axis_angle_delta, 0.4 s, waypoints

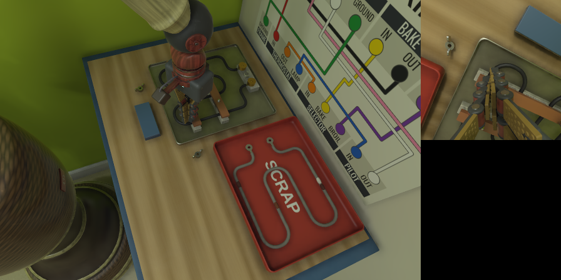R 565 38 74, 1 0 -100, -56 83 0, 0. Camera 473 -305 651, 19 41 -89, 95 -30 7

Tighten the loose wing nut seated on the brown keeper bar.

position: -0.7 0.7 1.8; rotation: -0.39 0.92 0.04 0.5; gripper: 0.0
